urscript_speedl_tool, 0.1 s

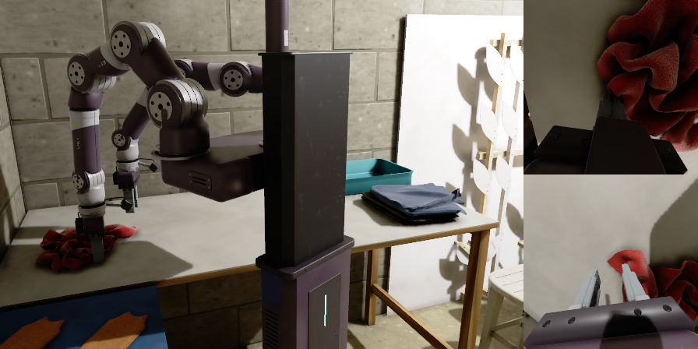R -424 463 1321, -1 100 1, 9 1 -100, 40. L -454 525 1088, 1 100 0, -34 0 94, 5. Base. Camera 1342, 0 27 96, 100 2 0

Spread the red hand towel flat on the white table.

speedl(in_tool([0.017, 0.013, 0.021, 0.00, 0.01, 0.56]), a=5) # right
rq_move(146) # right
speedl(in_tool([0.000, 0.000, 0.000, 0.00, 0.00, 0.00]), a=5) # left
rq_move(237) # left
set_base([0.000, 0.000, 0.00])
